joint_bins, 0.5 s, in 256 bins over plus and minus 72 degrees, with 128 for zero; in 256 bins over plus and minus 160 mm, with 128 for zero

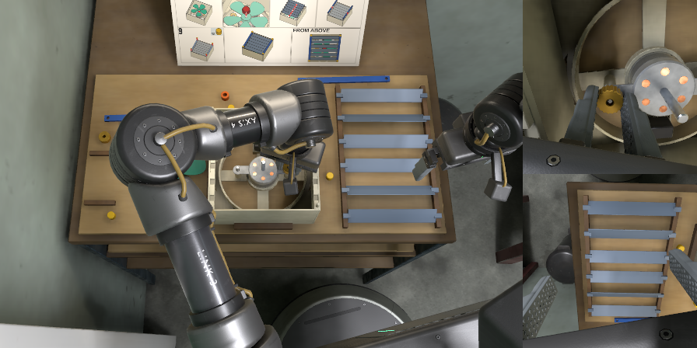R joints 151 16 -121 132 -43 36 -155, 355 -127 256, 0 0 -100, 0 100 0, 110. L joints 107 15 -110 109 -70 11 150, 476 109 75, 0 0 -100, 54 84 0, 24. Torso joints 725. Base. Camera 168 260 1045, 30 -9 -95, -25 -97 1

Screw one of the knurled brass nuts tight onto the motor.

128 128 128 128 128 128 128 255 131 127 122 129 134 129 59 0 128 128 128 128
